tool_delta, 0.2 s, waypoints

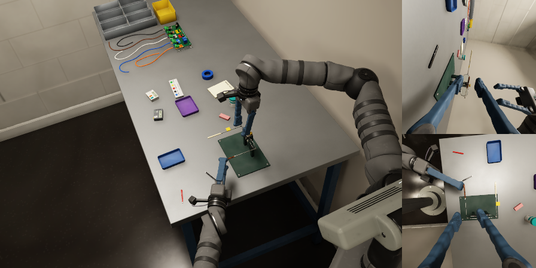R 38 1070 964, -15 99 -7, -44 0 90, 40. L -40 1199 897, 16 1 99, 2 -100 1, 30. Camera 1288, -8 75 66, 99 10 0

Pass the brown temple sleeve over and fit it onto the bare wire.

R500500500 L487518451500500500500
